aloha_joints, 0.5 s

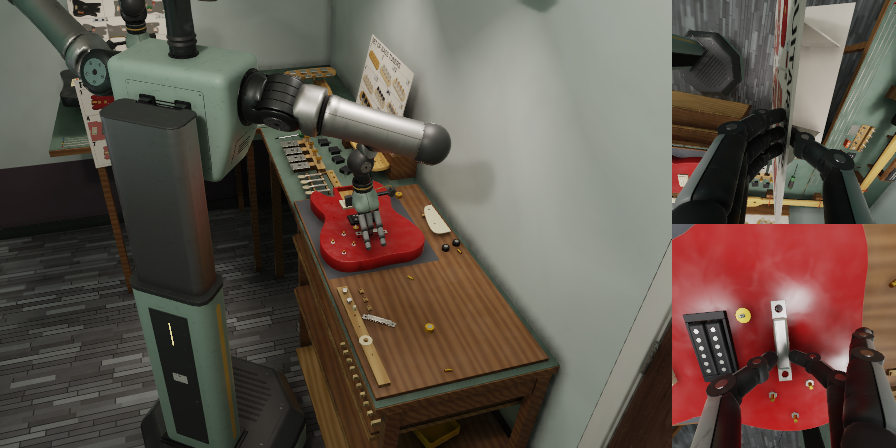R joints 40 77 -72 125 -72 -33 -82, 319 -387 81, 4 -12 -99, -82 -56 3, 11, tips 0 -16 144, 23 84 143, 0 13 146, -23 84 143. L joints 157 63 -147 118 -84 21 -3, 434 413 402, 6 5 -100, 72 69 8, 0, tips 0 9 144, 23 -6 146, 0 -6 146, -23 -6 146. Torso joints 870. Base. Camera -1059 -747 1122, 77 26 -59, 33 -94 2
[2.746, 1.094, -2.561, 2.066, -1.464, 0.371, -0.051, 0.00, 0.000, 0.009, 0.144, 0.023, -0.006, 0.146, 0.000, -0.006, 0.146, -0.023, -0.006, 0.146, 0.695, 1.338, -1.265, 2.177, -1.256, -0.581, -1.424, 0.09, 0.000, -0.016, 0.144, 0.023, 0.084, 0.143, 0.000, 0.013, 0.146, -0.023, 0.084, 0.143, 0.870, 0.000, 0.000, 0.000]

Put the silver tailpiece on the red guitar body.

[2.748, 1.093, -2.560, 2.068, -1.466, 0.371, -0.049, 0.00, 0.000, -0.013, 0.131, 0.023, 0.008, 0.138, 0.000, 0.007, 0.140, -0.023, 0.008, 0.139, 0.693, 1.343, -1.265, 2.177, -1.250, -0.579, -1.430, 0.00, 0.000, -0.002, 0.138, 0.023, 0.089, 0.139, 0.000, -0.008, 0.136, -0.023, 0.089, 0.139, 0.871, 0.000, 0.000, 0.000]
